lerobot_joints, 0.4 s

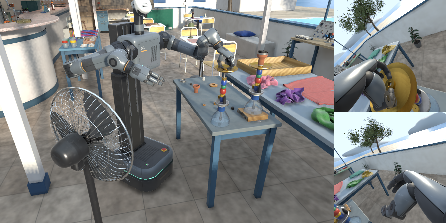R joints -40 70 51 132 95 -45 61, 477 -374 1109, 34 74 -58, 91 -42 -1, 46, tips 17 15 123, 26 78 125, 6 78 124, -13 40 67. L joints 60 36 -39 103 36 -98 57, 649 87 1070, 5 2 -100, -100 -6 -5, 12, tips 17 -26 107, 26 -65 110, 6 -45 63, -14 -42 56. Torso joints 621. Base. Camera 1143 -1258 1492, -51 73 -45, 83 56 -1
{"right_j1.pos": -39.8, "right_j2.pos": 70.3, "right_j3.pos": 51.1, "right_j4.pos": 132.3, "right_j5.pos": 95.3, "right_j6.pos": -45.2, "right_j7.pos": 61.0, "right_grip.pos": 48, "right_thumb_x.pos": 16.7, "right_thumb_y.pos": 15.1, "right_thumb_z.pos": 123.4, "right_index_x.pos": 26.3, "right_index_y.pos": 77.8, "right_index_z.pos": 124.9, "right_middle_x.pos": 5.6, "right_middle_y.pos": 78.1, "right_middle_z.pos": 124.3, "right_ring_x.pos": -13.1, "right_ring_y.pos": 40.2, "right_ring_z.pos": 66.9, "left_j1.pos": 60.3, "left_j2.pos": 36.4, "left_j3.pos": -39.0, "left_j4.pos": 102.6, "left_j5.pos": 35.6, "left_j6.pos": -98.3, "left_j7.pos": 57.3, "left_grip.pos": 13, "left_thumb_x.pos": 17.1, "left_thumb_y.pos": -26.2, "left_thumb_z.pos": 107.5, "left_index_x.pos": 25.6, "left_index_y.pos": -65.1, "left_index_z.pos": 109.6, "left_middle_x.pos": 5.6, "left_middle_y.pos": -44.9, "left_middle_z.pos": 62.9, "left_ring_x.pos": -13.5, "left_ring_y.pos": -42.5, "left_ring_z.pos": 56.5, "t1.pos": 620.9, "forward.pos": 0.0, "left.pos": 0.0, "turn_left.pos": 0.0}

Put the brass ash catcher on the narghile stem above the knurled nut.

{"right_j1.pos": -39.7, "right_j2.pos": 70.4, "right_j3.pos": 50.9, "right_j4.pos": 132.2, "right_j5.pos": 95.3, "right_j6.pos": -45.1, "right_j7.pos": 61.0, "right_grip.pos": 49, "right_thumb_x.pos": 17.0, "right_thumb_y.pos": 14.6, "right_thumb_z.pos": 123.5, "right_index_x.pos": 25.9, "right_index_y.pos": 78.4, "right_index_z.pos": 124.2, "right_middle_x.pos": 5.6, "right_middle_y.pos": 78.2, "right_middle_z.pos": 124.2, "right_ring_x.pos": -13.3, "right_ring_y.pos": 40.6, "right_ring_z.pos": 67.0, "left_j1.pos": 58.5, "left_j2.pos": 36.1, "left_j3.pos": -41.8, "left_j4.pos": 102.6, "left_j5.pos": 33.8, "left_j6.pos": -95.5, "left_j7.pos": 59.3, "left_grip.pos": 0, "left_thumb_x.pos": 20.1, "left_thumb_y.pos": -38.2, "left_thumb_z.pos": 103.5, "left_index_x.pos": 24.6, "left_index_y.pos": -50.1, "left_index_z.pos": 100.6, "left_middle_x.pos": 5.6, "left_middle_y.pos": -44.4, "left_middle_z.pos": 63.6, "left_ring_x.pos": -13.3, "left_ring_y.pos": -41.8, "left_ring_z.pos": 57.1, "t1.pos": 621.3, "forward.pos": 0.0, "left.pos": 0.0, "turn_left.pos": 0.0}
